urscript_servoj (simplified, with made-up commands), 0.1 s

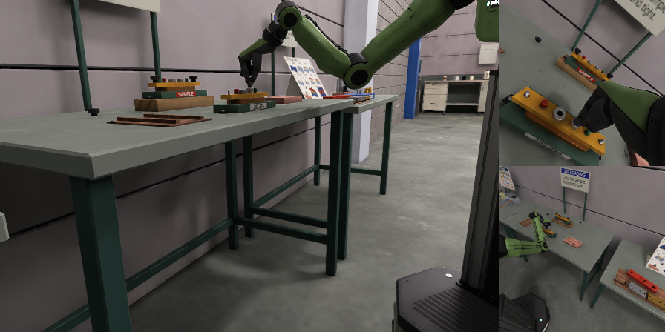R joints 33 33 95 -99 42, 576 -443 937, 5 -7 -100, 59 -80 9, 0, tips 8 49 121, 19 43 123, 6 44 68, -10 41 60. Torso joints 648. Base. Camera 1004 548 944, -38 -89 -24, -92 40 -2
servoj([0.5832, 0.5689, 1.6529, -1.7304, 0.7392])
rq_move(255)
set_thumb([0.008, 0.049, 0.121])
set_index([0.019, 0.043, 0.123])
set_middle([0.006, 0.044, 0.068])
set_ring([-0.010, 0.041, 0.060])
set_torso([0.648])
set_base([0.000, 0.000, 0.0000])

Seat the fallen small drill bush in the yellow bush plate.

servoj([0.5795, 0.5663, 1.6431, -1.7257, 0.7396])
set_thumb([0.015, 0.049, 0.122])
set_index([0.019, 0.040, 0.121])
set_ring([-0.010, 0.042, 0.060])
set_base([0.000, 0.000, -0.0004])
